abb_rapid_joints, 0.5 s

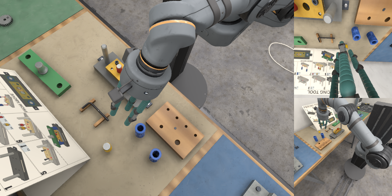R joints -21 121 55 33 -24 82 103, 103 -535 1001, -7 -38 -92, 71 63 -32, 39. Torso joints 717. Base. Camera 265 -643 1564, -24 31 -92, 71 70 5
MoveAbsJ [-21.4,121.2,54.9,33.4,-23.9,81.7,102.8], vmax, fine, tool0;
g_MoveTo 39.1;
Set_torso [716.9];
Set_base [0.0,0.0,0.0];

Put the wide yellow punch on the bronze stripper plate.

MoveAbsJ [-21.6,121.2,54.9,33.4,-24.0,81.6,103.0], vmax, fine, tool0;
Set_base [22.0,0.3,0.0];
